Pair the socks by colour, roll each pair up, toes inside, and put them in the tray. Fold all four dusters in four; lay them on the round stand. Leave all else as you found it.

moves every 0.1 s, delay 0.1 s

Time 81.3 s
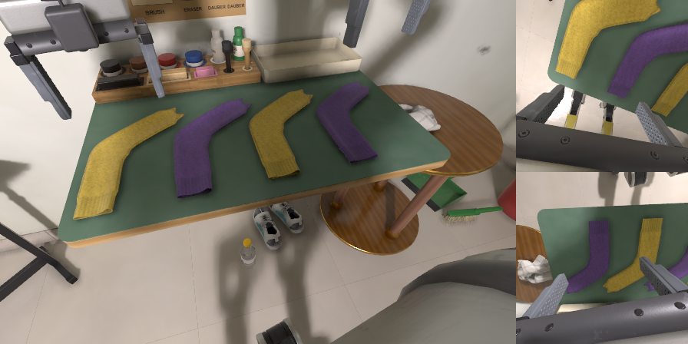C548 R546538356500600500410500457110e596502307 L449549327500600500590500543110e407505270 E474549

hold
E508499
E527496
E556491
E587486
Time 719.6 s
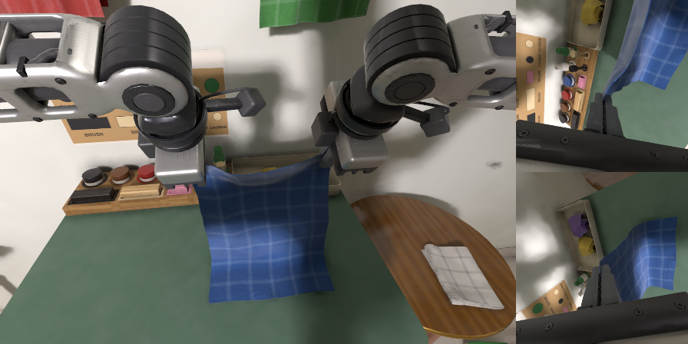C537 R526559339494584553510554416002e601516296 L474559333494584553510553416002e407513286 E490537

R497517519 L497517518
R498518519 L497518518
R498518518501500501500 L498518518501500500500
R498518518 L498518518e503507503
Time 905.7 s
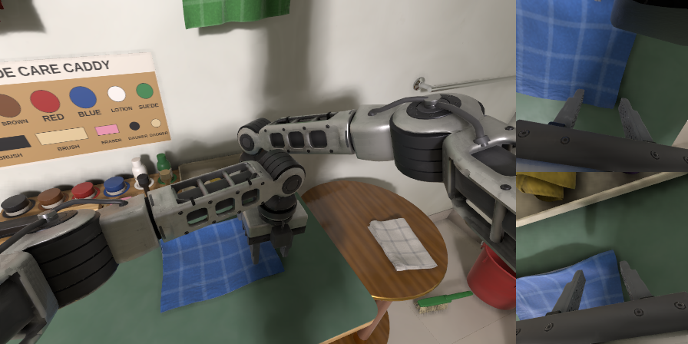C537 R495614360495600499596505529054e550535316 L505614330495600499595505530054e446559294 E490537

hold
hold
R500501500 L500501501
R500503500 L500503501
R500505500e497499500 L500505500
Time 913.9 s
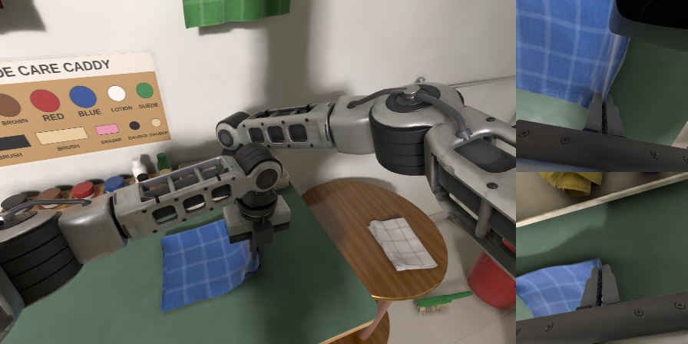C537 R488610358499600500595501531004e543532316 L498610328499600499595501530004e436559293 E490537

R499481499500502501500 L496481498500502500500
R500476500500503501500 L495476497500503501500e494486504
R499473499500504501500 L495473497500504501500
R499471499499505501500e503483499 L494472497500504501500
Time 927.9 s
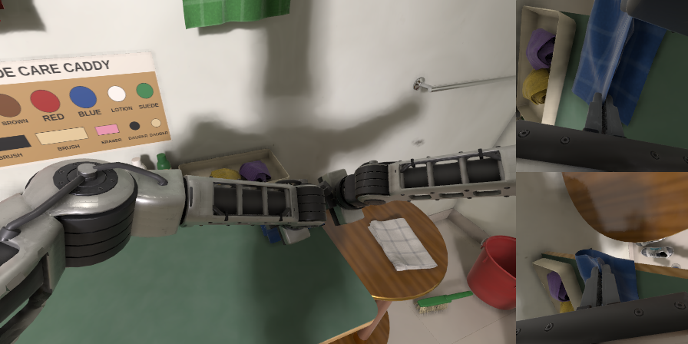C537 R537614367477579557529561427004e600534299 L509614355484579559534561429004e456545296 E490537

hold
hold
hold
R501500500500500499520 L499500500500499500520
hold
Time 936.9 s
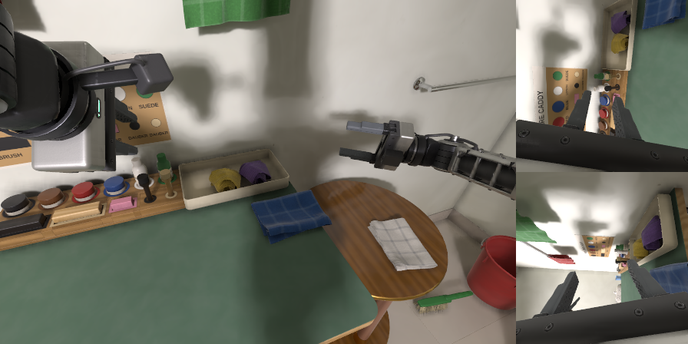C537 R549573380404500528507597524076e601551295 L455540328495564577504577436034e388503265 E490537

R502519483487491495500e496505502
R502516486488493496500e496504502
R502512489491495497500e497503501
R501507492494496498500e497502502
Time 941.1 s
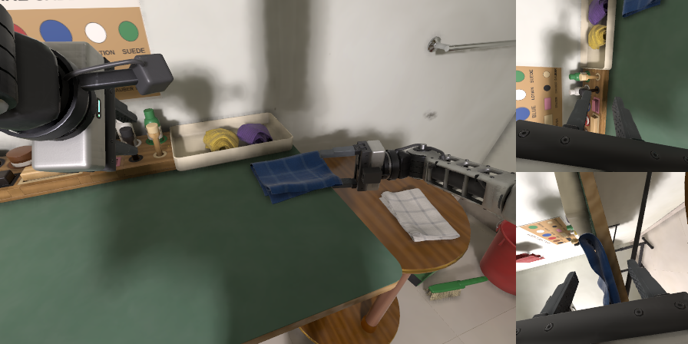C537 R535587370401514509514599499076e596556297 L455540328495564577504577436034e388502265 E490537

hold
hold
R500500500500500500493
hold
hold
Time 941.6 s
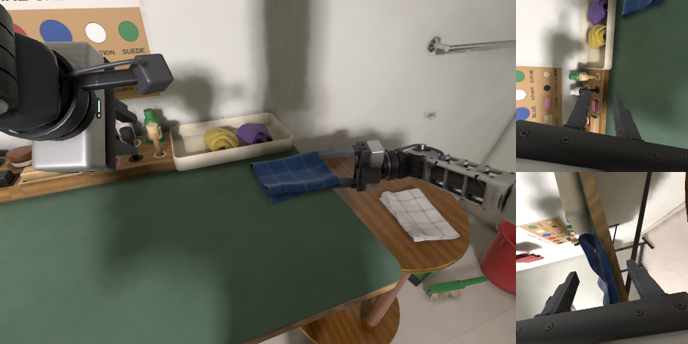C537 R535587370401514509514599499069e596556297 L455541328495564577504577436034e388502265 E490537

R500500500500500500493
hold
R500500500500500500493
hold
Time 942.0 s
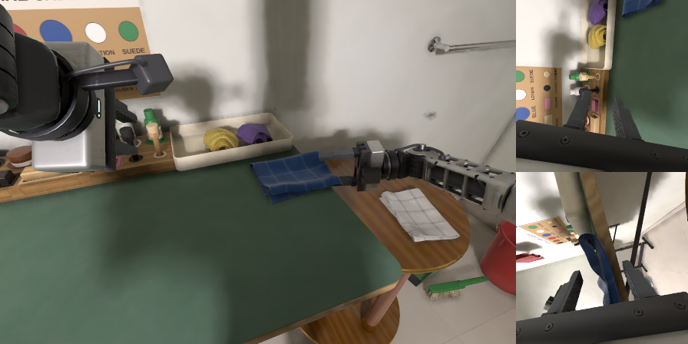C537 R535587370401514509514599499055e596556297 L455541328495564577504577436034e388502265 E490537

R501500500500500500493
hold
R500500500500500500493
hold
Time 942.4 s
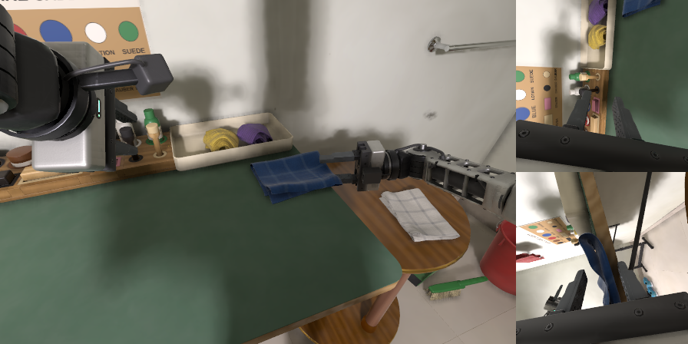C537 R535587370401514509514599499041e596556297 L455541328495564577504577436034e388502265 E490537

R500500500500500500493
hold
R500500500500500500493
hold
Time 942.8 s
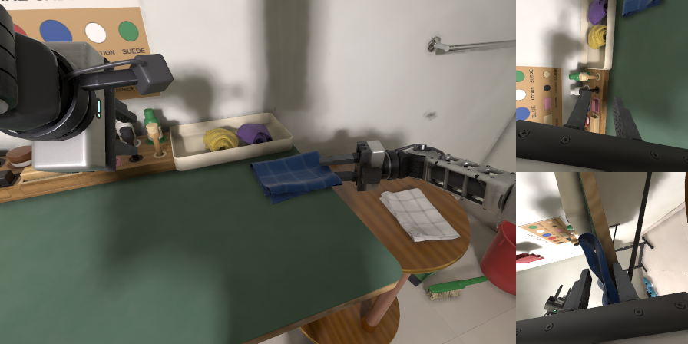C537 R535587370401514509514599499027e596556297 L455541328495564577504577436034e388502265 E490537

R500500500500500500493
hold
R500500500500500500493
hold
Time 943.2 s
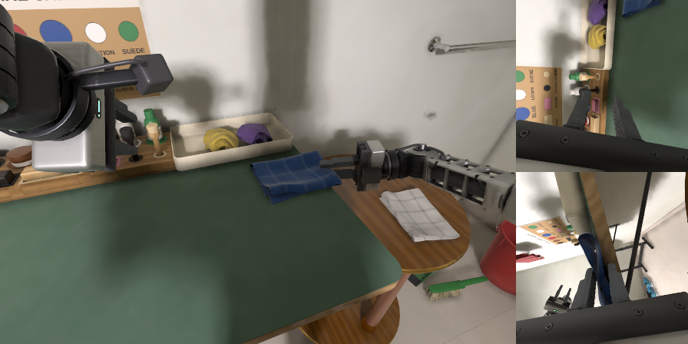C537 R535587370401514509514599499014e596556297 L455541328495564577504577436034e388502265 E490537

R500500500500500500495
hold
R500500500500500500497
hold
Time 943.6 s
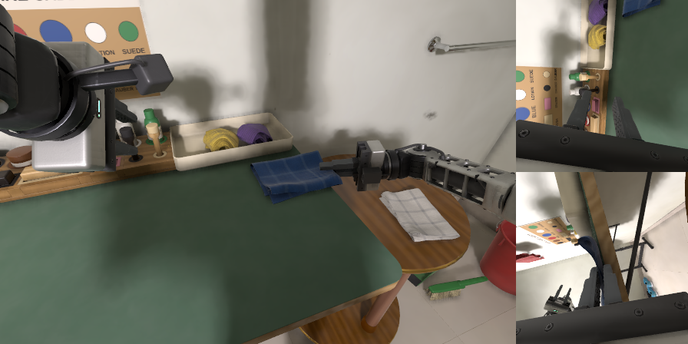C537 R535587370401514509514599499003e596556297 L455541328495564577504577436034e388502265 E490537

hold
hold
R500501500500500500497
hold
hold
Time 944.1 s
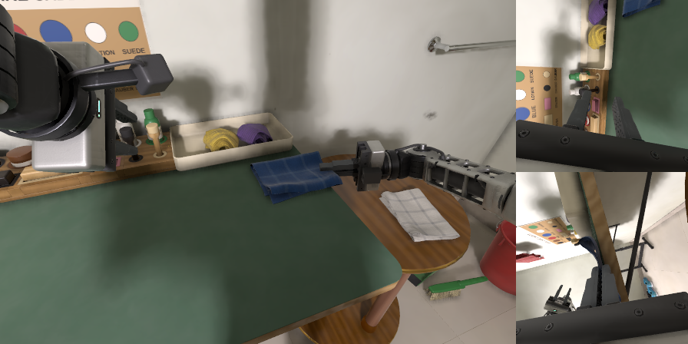C537 R535587370401514509514599499003e596556297 L455541328495564577504577436034e388502265 E490537

R500500500499500500504
hold
R500500500500500500500
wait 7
R499497500501500498490
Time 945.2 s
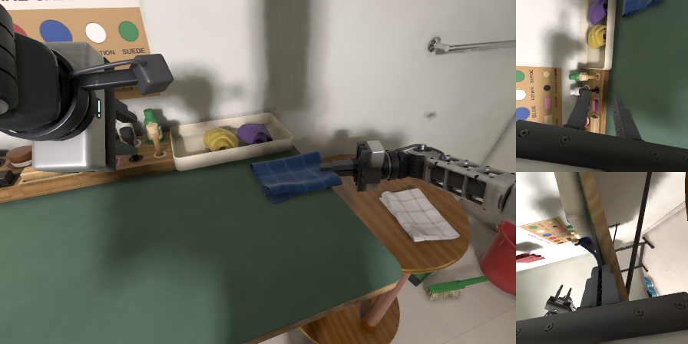C537 R535587370401514509514599499003e596556297 L455541328495564577504577436034e388502265 E490537

R499494500501500497500
R500491500501500495500
R500489500502500494500
R499486500503500493500
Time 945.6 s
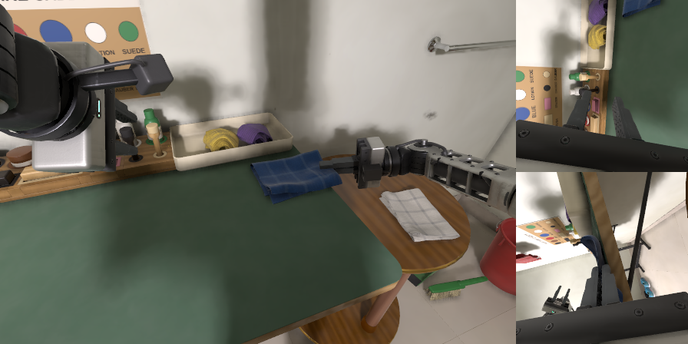C537 R535585370402518509518598500003e598554297 L455541328495564577504577436034e388502265 E490537

R499486500503500492500
R498486499503500492500
R499486500502501492500
R499486500502502492500
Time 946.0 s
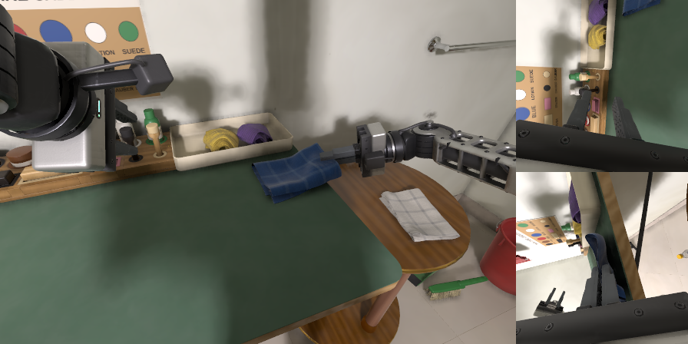C537 R535579370405529510529596504003e602548295 L455541328495564577504577436034e388502265 E490537

R499485500502502493500
R498485499502502493500
R498485499502502492500
R498485499503502492500
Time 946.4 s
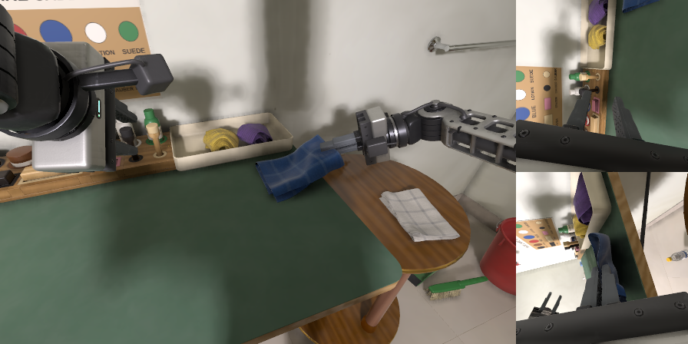C537 R534572370410540514541591506003e605540293 L455541328495564577504577436034e388502265 E490537

R498485500503502492500
R498486500502501493500
R498485499502501493500
R498486499502502493500
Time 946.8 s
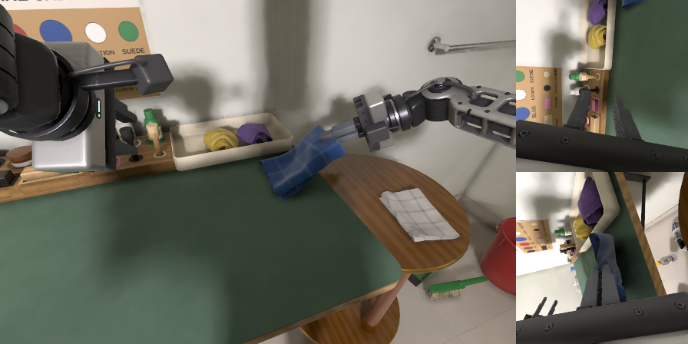C537 R533565370415550518551585508003e607535293 L455541328495564577504577436034e388502265 E490537

R498487499502502493500
R498489499502501494500
R498493499501501496500
R499497500
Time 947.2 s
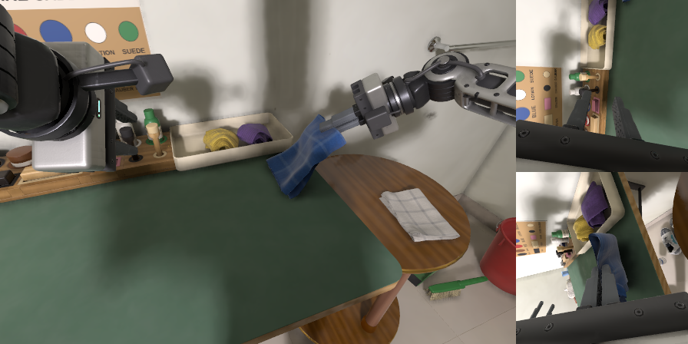C537 R532560369421557522560580509003e607531292 L455541328495564577504577436034e388502265 E490537

R500499500500500499500
hold
hold
R501495500500502499500
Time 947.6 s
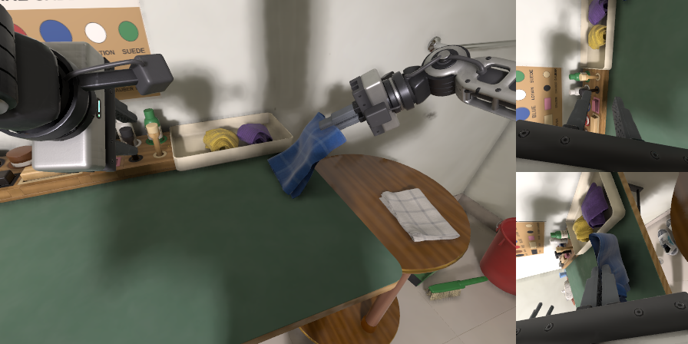C537 R532559369421558522561579509003e607531292 L455541328495564577504577436034e388502265 E490537

R503489500501504497500
R506482501501505495500
R508478502501506493500
R509476502501508492500e502481495
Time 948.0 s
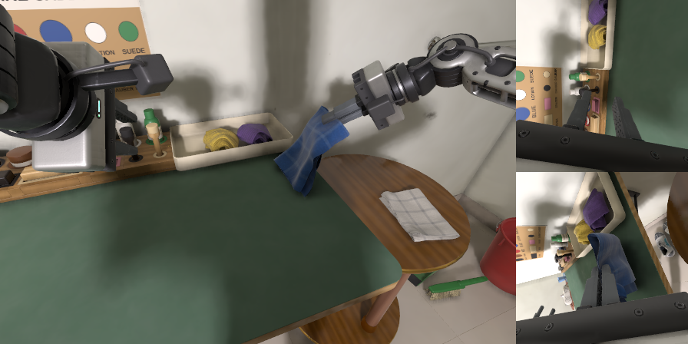C537 R533555369425561526564577506003e608529291 L455541328495564577504577436034e388502265 E490537

R509477503501509492500
R509482504501509492500
R509489505501509492500
R509495505500510495500
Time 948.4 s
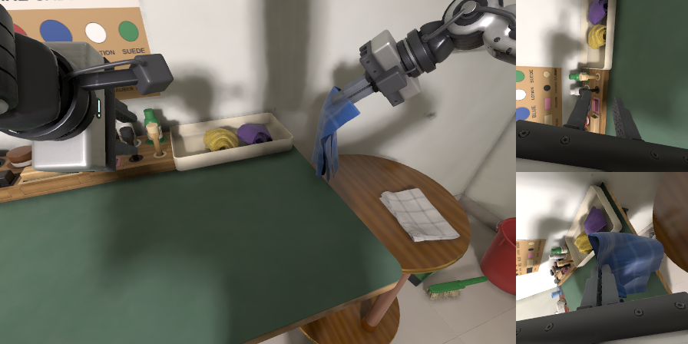C537 R537545371436568536573569499003e608521290 L455540328495564577504577436034e388502265 E490537

R508499506500511498500
R508501508500511499500
R508501509500511500500
R508501510500512500500
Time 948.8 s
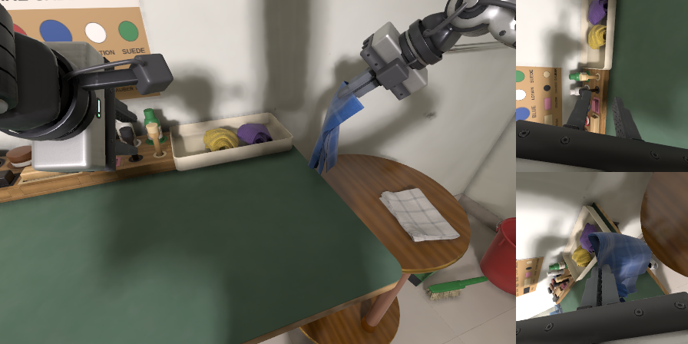C537 R541544374447571547575565485003e609519289 L455540328495564577504577436034e388502265 E490537

R508502510500512500500
R508503511500512500500
R508503512500512500500
R508502513500512500500
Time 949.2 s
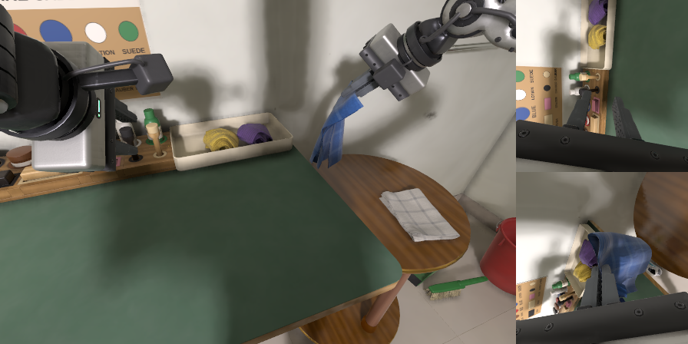C537 R545545378455571554571565474003e608519289 L455540328495564577504577436034e388502265 E490537

R508503513500512500500
R507503513500512500500
R507504513500512500500
R508504513500512500500
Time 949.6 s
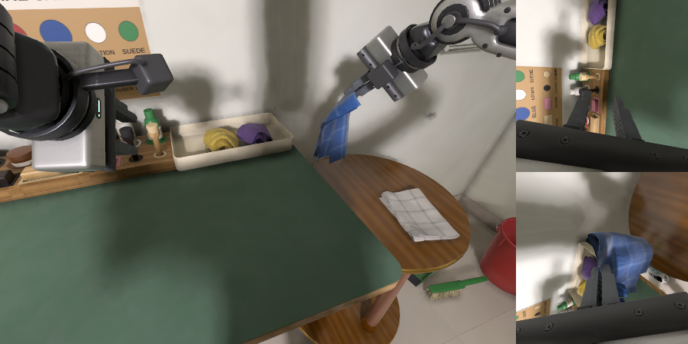C537 R548546384465571562565565462003e607518290 L455540328495564577504577436034e388502265 E490537

R507505513500512500500
R507505513500512500500e492493506
R507506513500512500500
R507506513501512500500
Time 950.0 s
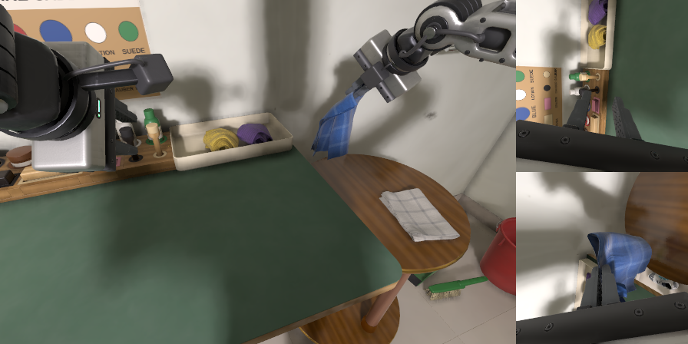C537 R551549390478571567556565449003e603515293 L455540328495564577504577436034e388502265 E490537

R506510514501512501500
R506514514502512502500
R505517514502512501500
R505520515502512501500
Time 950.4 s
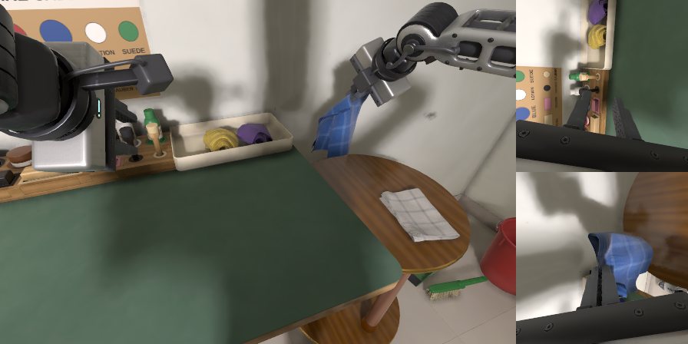C537 R554553395488569571547567442003e600516296 L455541328495564577504577436034e389502265 E490537

R504522516502511501500
R505524515502511502500
R504525515501511502500
R504525514501510501500
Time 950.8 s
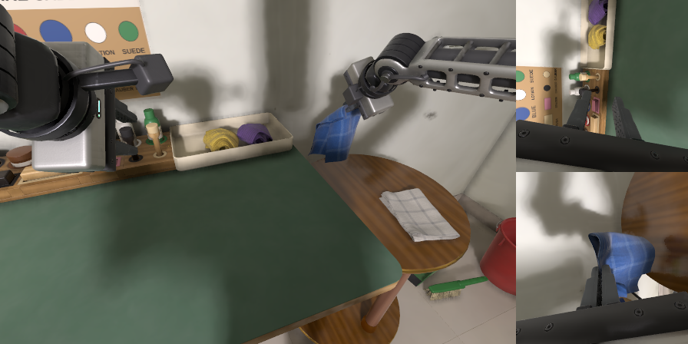C537 R556562402499567574535570437003e595519301 L455541328495564577504577436034e388502265 E490537

R503525514502510501500
R503525513502510501500
R502523512501508501500e483509511
R502517510501506501500e487506507
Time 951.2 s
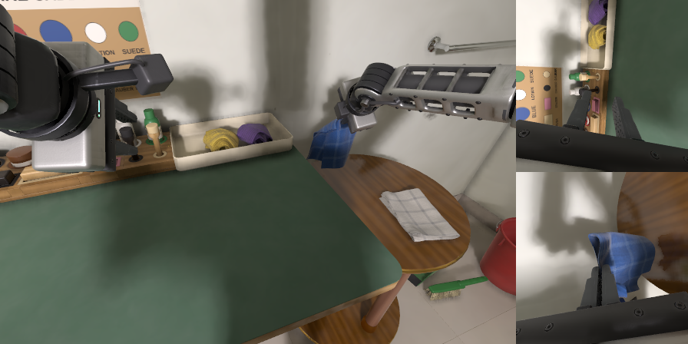C537 R558573408510565575524572434003e589524306 L455541328495564577504577436034e388502265 E490537

R501512507501505501500
R501507503
hold
hold
